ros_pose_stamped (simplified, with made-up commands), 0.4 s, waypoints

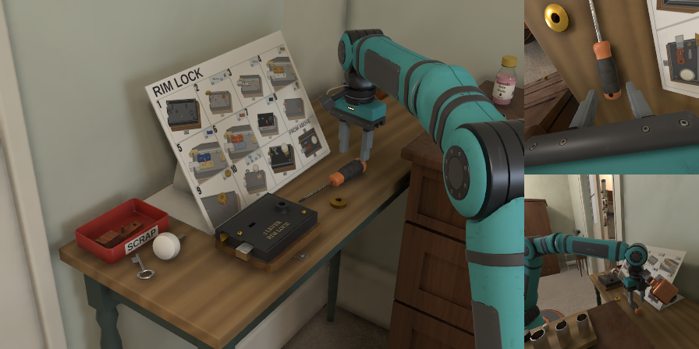R 877 -189 60, 0 0 -100, 93 36 0, 46. Base. Camera -200 497 725, 79 -35 -50, -40 -92 1
pose: {position: {x: 0.8774, y: -0.1894, z: 0.0603}, orientation: {x: -0.564, y: -0.826, z: 0.000, w: 0.001}}
gripper: {position: 0.0459}
base: {forward: 0.0000, left: 0.0000, turn_left: 0.000}

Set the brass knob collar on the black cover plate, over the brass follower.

pose: {position: {x: 0.8328, y: -0.1478, z: 0.0704}, orientation: {x: -0.527, y: -0.850, z: 0.000, w: 0.002}}
base: {forward: 0.0000, left: 0.0001, turn_left: 0.000}
